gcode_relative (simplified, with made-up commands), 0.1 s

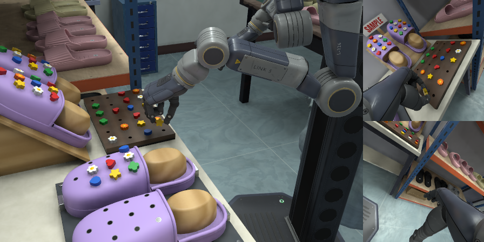R 139 -288 12, 0 0 -100, 100 0 0, 96, tips 15 -12 123, 21 106 124, 4 106 125, -13 107 122, -28 104 102. L 430 138 57, 1 -10 -99, -98 20 -3, 8, tips 15 -31 124, 15 -64 125, 7 -44 67, -10 -42 60, -22 -40 55. Base. Camera 456 934 523, -8 -86 -51, -100 9 1

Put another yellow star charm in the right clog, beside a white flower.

T2 G91 G1 X-1.1 Y-0.9 Z1.4 A3.9 B-0.9 C0.0 S0.0
